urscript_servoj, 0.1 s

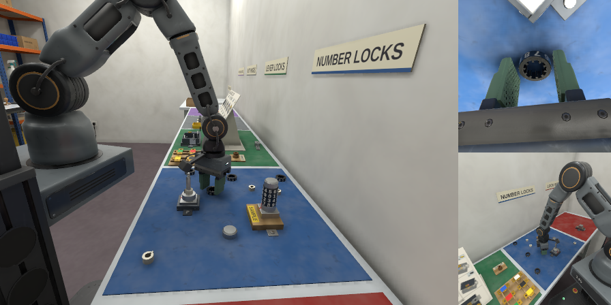R joints 68 38 121 1 21 131, 201 -346 23, 0 1 -100, 34 94 1, 42. Torso joints 529. Base. Camera -374 -503 338, 93 18 -32, 20 -98 5
servoj([1.1847, 0.6717, 2.1111, 0.0103, 0.3665, 2.2888])
rq_move(141)
set_torso([0.529])
set_base([0.000, 0.000, 0.0000])

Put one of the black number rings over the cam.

servoj([1.1851, 0.6730, 2.1113, 0.0112, 0.3649, 2.2874])
rq_move(97)
